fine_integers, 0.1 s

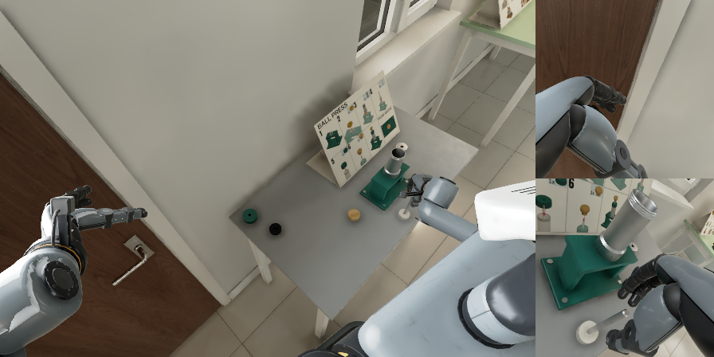R 355 -414 145, -1 0 -100, 70 -71 -1, 42, tips 17 17 123, 26 76 125, 6 76 125, -13 40 67. L 494 345 682, 41 -62 -66, -81 -59 5, 96, tips 17 13 122, 29 -106 123, 6 -107 125, -18 -107 121. Camera 109 230 1102, 52 -24 -82, -55 -83 -10
35490,-41418,14467,-28991,-11896,117,4246,1653,1675,12332,2615,7565,12462,560,7579,12477,-1308,3988,6657,49402,34478,68186,22807,-11235,9873,9600,1685,1267,12195,2906,-10603,12347,560,-10695,12458,-1799,-10700,12100

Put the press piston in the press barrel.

35496,-41414,13160,-28996,-11887,83,3468,1653,2075,12332,2615,7065,12462,560,7079,12477,-1336,3993,6578,49383,34496,68187,22804,-11237,9878,9600,1683,1261,12196,2905,-10594,12350,560,-10686,12460,-1800,-10704,12098
